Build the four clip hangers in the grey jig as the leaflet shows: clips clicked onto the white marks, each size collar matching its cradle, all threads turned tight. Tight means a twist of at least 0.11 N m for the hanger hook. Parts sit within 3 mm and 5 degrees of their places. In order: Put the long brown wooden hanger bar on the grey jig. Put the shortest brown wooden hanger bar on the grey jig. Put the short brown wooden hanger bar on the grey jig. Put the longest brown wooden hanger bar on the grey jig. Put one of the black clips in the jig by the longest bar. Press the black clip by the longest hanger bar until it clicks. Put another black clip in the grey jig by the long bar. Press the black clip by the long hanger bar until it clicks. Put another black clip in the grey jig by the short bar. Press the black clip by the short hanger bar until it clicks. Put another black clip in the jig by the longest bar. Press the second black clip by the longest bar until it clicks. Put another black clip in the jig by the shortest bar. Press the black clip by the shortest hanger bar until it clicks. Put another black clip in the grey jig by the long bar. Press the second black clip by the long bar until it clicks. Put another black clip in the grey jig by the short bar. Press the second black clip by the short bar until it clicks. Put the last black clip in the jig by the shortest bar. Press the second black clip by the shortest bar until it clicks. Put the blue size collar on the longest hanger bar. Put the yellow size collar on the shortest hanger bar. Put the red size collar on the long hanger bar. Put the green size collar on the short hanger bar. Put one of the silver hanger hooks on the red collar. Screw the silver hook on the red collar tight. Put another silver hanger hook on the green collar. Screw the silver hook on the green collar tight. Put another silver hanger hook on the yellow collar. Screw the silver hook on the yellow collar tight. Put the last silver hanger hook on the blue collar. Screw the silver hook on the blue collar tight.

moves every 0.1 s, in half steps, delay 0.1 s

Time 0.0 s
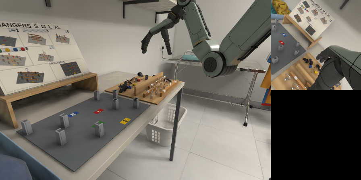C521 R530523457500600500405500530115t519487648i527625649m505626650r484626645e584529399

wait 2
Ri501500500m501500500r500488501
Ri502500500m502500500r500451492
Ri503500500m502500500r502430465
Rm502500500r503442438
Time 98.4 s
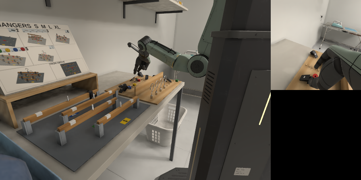C521 R506565517464591520547500588019t520530649i520583650m508552589r487548580e577534419

R493520502
R488540505
R488544505
R488538505
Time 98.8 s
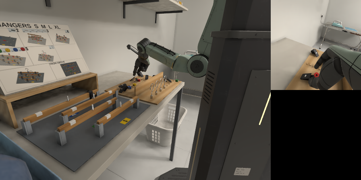C521 R504570518464591520547500588019t520530649i520583650m508552589r487548580e576534419

R491532503
R495524503
R497514501
hold
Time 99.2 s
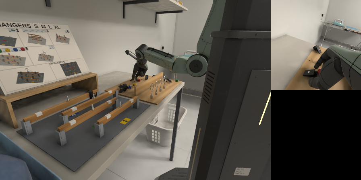C521 R502577518464591520547499588019t520530649i520583650m508552589r487548580e575534420

hold
hold
Rt500502500i500499500
Rt500506500i500496500
hold
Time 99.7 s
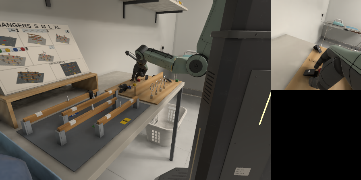C521 R502578518464591520547499588018t520531649i520583650m508552589r487548580e575534420

Rt500505500i501495500
Rt500505500i501495500
Rt499505500i500495500
Rt500505500i500495500
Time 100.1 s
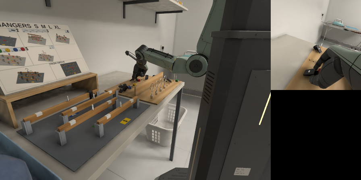C521 R502578518464591520547499588008t520538649i521577650m508552589r487548580e575534420

R499500502500502500500t500501500i500499500
Rt501505498i501496499m500500499r500500499
R500500500t501509497i501492498m500500497r500500497
Rt501512496i501489496m500500496r500500496
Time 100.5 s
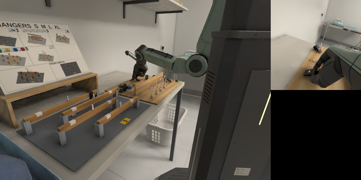C521 R502578519464591520548499588006t520539649i521575650m508552589r487548579e575534420

R502492501m500500496r500500496
R502482501t501512497i502488497m500500496r500500497
R502470501i502489497m500500496r500500497
R502462501t501508498i501493498m500500496r500500497
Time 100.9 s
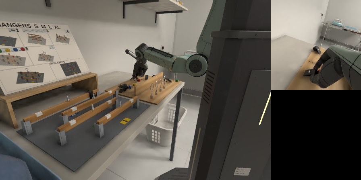C521 R503575519464591520548499588004t519540648i521574650m508552584r487548574e575534420

R499458502t501505499i500495499m500500496r500501497
R499460502
R500476500m500501498r500501498
Rr500502499
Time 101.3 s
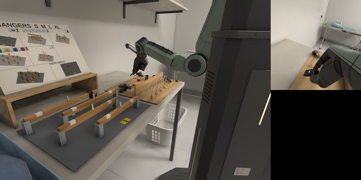C521 R502566519464591520548499588005t519540649i521575650m508552579r487549571e574533421

hold
hold
R494470487
R486440470500496500500
R470426450502484492500t501507498i501494498
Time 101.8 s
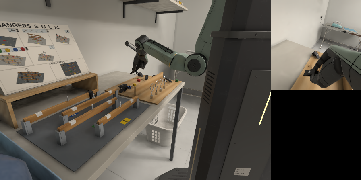C521 R502562517464591520547499588006t519540649i521575650m508553578r487551570e574533421

R454430433502468486500t501508498i501492498m500500499r500500499
R440448426502454480500t501509497i501491497r500500498
R432474424503444478500t501510497i501490497m500500498
R431490426502438480500t501512497i502489497r500501499
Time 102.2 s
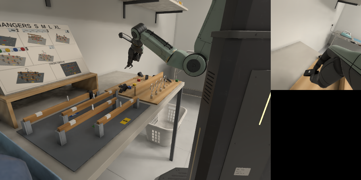C521 R491549502471595513522493597005t519540649i521574650m508553578r487551569e571533420

R436496425502436482500t502513496i502488496
R439498422504436482500m500501499
R440498418505436485500
R442498412506436489500r500500499
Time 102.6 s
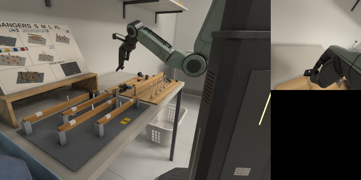C521 R478549485481598505474490596005t520540648i521574650m508554576r487552568e569533418

R447500410507434490500
R454500406511434491500
R458498403514434494500
R461498399516434495500
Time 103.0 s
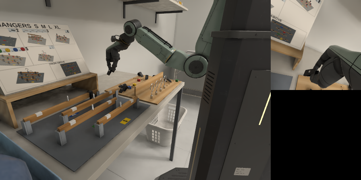C521 R468549468487599504436488576005t520540648i521574650m508554576r487552567e569533415

R463500398516436495500
R464502396517436493500
R464500396519436492500
R467500399519436493500
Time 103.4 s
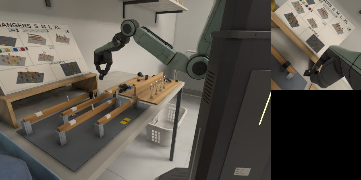C521 R459549444489598514405485529005t520540648i521574650m508554576r487552567e570534412

R473500401516436497500
R478500403515436499500
R484500405516436503500
R490500407517438507500
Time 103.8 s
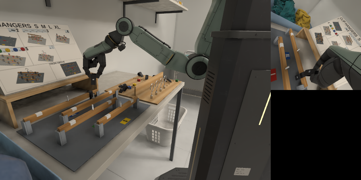C521 R453548423483596522403488481005t520540648i521574650m508554576r487552567e567533410

R495502410518438508500
R499502411522440511500
R499502411523442514500
R499504411525442512500
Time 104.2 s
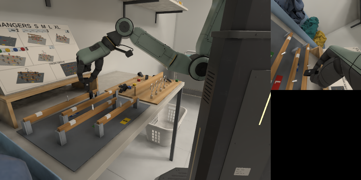C521 R451548403466590526422489438005t520540648i521574650m508554576r487552567e569534407

R496512413526448510500
R488536419517464507500
R485560430507482504500
R488566458503492503500
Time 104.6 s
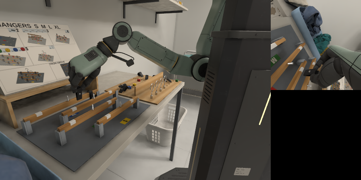C521 R448553385452583527446496416005t520540648i521574650m508554576r487552567e569534404

R497558484
R501534498
R502512501498500499500
Rt501510497i501490497
